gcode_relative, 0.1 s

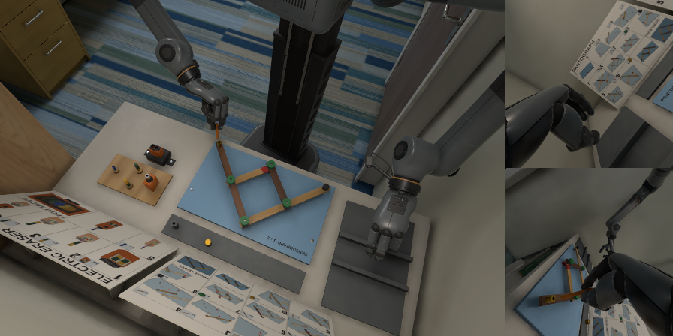R 368 -13 964, 43 37 -82, -28 92 27, 0, tips 16 37 124, 24 54 125, 6 45 64, -14 43 57. L 418 504 979, 35 30 -89, -92 -3 -38, 29, tips 17 -24 123, 26 -70 124, 6 -70 124, -13 -40 66. Base. Camera 748 364 1696, -40 -26 -88, -58 81 3

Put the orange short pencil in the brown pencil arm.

T1 G91 G1 X-0.1 Y-0.4 Z-1.2
